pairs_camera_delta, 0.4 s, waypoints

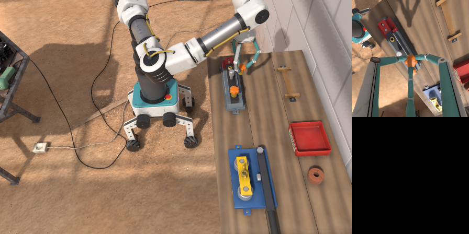R 261 -203 1204, 11 60 79, 48 67 -57, 28, tips 0 -18 198, 18 11 199, -19 12 199. Base. Camera 1865, -11 -59 -80

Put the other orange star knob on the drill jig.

position x=-21 y=-66 z=+56 rotation rx=-5.4 ry=-31.1 rz=-41.3 grip=+6 thumb thumb_x=+0 thumb_y=+30 thumb_z=-12 index index_x=-45 index_y=-21 index_z=-23 middle middle_x=+46 middle_y=-25 middle_z=-25 | base forward=+0 left=+0 turn_left=+0.0
